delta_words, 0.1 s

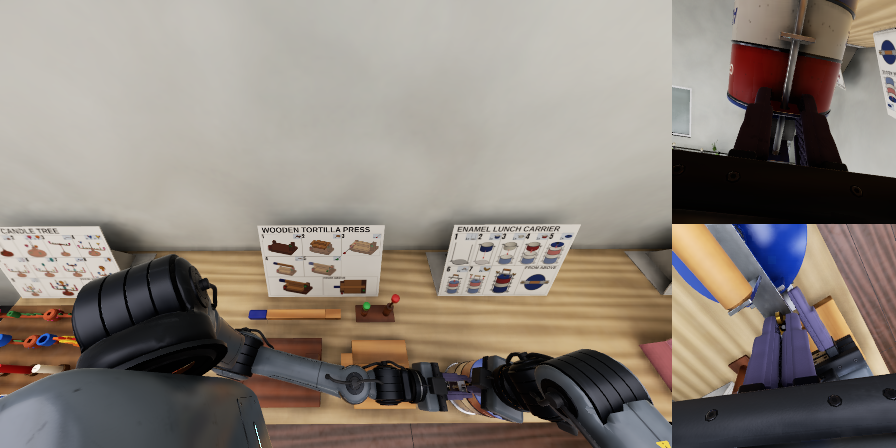R 323 638 0, 0 100 0, -40 0 -92, 6. L 321 703 0, 97 25 -1, 2 0 100, 24. Base. Head 60 54. Camera 866, 0 81 59, 100 0 0

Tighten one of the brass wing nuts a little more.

R near 1 ccw 2 open 24 L right 0 tipaway 0 close 24 B500500500 E500500
